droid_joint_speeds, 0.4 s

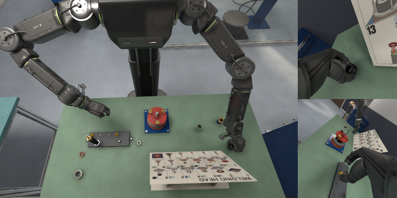R joints 61 77 -99 122 89 -31 -42, 342 -220 204, 0 0 -100, 26 97 0, 37, tips 12 15 105, 20 64 105, 5 64 106, -9 34 55, -18 33 50. L joints 51 48 -108 49 30 -24 105, 508 505 25, 0 1 -100, -76 -65 0, 28, tips 13 -18 104, 19 -59 105, 5 -59 105, -8 -34 48, -18 -34 44. Torso joints 857. Base. Camera 651 36 936, -46 -1 -89, 2 100 -2

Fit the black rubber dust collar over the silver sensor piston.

[0.00, 0.00, 0.00, 0.00, 0.00, 0.00, 0.00, 0.54, 0.000, 0.000, 0.000, 0.000, 0.000, 0.000, 0.000, 0.000, 0.000, 0.000, 0.000, 0.000, 0.000, 0.000, 0.000, 0.27, 0.47, -0.05, 1.00, -0.30, -0.33, -0.03, 0.84, 0.000, 0.000, 0.000, 0.000, 0.000, 0.000, 0.000, 0.000, 0.000, -0.002, -0.002, -0.002, -0.001, -0.002, -0.002, 0.000, 0.000, 0.000, 0.000]
